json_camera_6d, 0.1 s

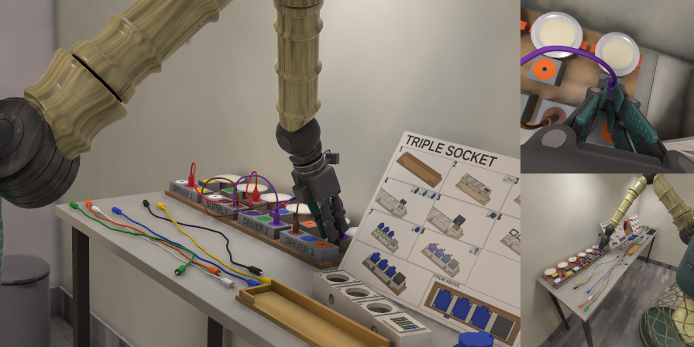R 150 111 1768, 33 82 46, 57 21 -79, 12. Camera 1422, 4 -97 -24
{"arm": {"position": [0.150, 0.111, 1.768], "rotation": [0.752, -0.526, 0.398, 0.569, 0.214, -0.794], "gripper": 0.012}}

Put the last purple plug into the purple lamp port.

{"arm": {"position": [0.150, 0.110, 1.768], "rotation": [0.752, -0.526, 0.398, 0.570, 0.215, -0.793], "gripper": 0.028}}
